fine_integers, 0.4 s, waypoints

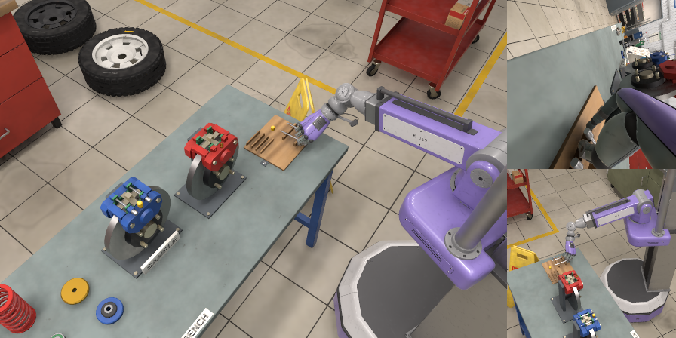R 570 219 31, 46 19 -87, -39 92 0, 5, tips 16 30 121, 16 63 122, 6 36 86, -8 31 78, -18 32 70. Base. Camera -232 889 1214, 52 -31 -79, -51 -86 0
56989,21923,3098,-5248,25730,1392,451,1551,3010,12134,1596,6331,12242,614,3591,8618,-824,3131,7751,-1789,3229,6980,0,0,0

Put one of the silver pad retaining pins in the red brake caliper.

56998,21923,3128,-5249,25730,1388,0,1525,3479,12193,1561,6183,12174,614,3618,8714,-828,3116,7679,-1766,3195,7007,0,-1,0
